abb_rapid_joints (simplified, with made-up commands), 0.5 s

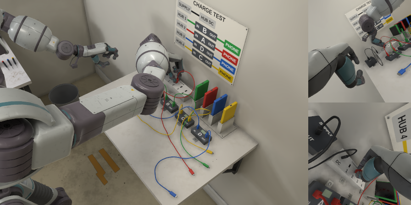R joints 82 -7 -89 47 29 -80 52, 842 132 877, -5 -47 -88, 100 2 -6, 0, tips 22 45 153, 24 75 156, 9 54 82. L joints 69 83 -95 115 -52 -25 129, 613 401 931, 55 -15 -82, -79 22 -57, 13, tips 24 -34 133, 26 -82 135, 9 -54 93. Torso joints 543. Base. Camera 73 -696 1882, 41 55 -73, 80 -60 0
T_ROB_R: MoveAbsJ [81.7,-6.8,-88.7,47.0,29.1,-80.5,52.3], v10, fine, tool0;
T_ROB_R: g_MoveTo 0.0;
T_ROB_R: Set_thumb [22.2,44.9,152.9];
T_ROB_R: Set_index [24.2,74.8,155.7];
T_ROB_R: Set_middle [8.6,53.8,82.3];
T_ROB_L: MoveAbsJ [68.6,82.8,-95.2,114.5,-52.3,-25.5,129.4], v10, fine, tool0;
T_ROB_L: g_MoveTo 13.3;
T_ROB_L: Set_thumb [24.5,-34.3,133.1];
T_ROB_L: Set_index [26.0,-82.1,134.9];
T_ROB_L: Set_middle [8.8,-54.0,92.9];
Set_torso [542.9];
Set_base [0.0,0.0,0.0];

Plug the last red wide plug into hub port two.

T_ROB_R: MoveAbsJ [81.2,-6.9,-88.8,46.5,29.0,-80.2,52.2], v30, fine, tool0;
T_ROB_R: Set_thumb [26.7,68.0,144.3];
T_ROB_R: Set_index [28.1,51.3,147.6];
T_ROB_R: Set_middle [8.6,53.8,82.5];
T_ROB_L: MoveAbsJ [68.7,82.9,-95.2,114.6,-52.1,-25.4,129.3], v10, fine, tool0;
T_ROB_L: g_MoveTo 13.4;
T_ROB_L: Set_thumb [24.4,-34.4,133.1];
T_ROB_L: Set_index [25.9,-82.1,134.8];
T_ROB_L: Set_middle [8.8,-54.2,92.4];
Set_torso [542.0];
Set_base [0.0,0.1,0.0];
